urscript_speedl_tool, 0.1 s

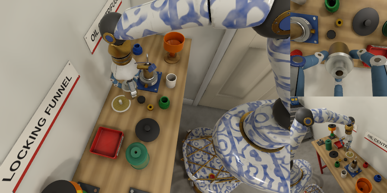R -88 491 335, 0 100 0, -61 0 -80, 51, tips 0 -32 145, 30 17 146, -30 17 146. Base. Camera 665, -5 86 50, 100 6 0

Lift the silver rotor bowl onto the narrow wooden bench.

speedl(in_tool([0.037, 0.161, 0.165, 0.02, 0.01, 0.24]), a=5)
rq_move(189)
set_thumb([0.000, 0.000, 0.000])
set_index([0.000, 0.000, 0.000])
set_middle([0.000, 0.000, 0.000])
set_base([0.000, 0.000, 0.00])
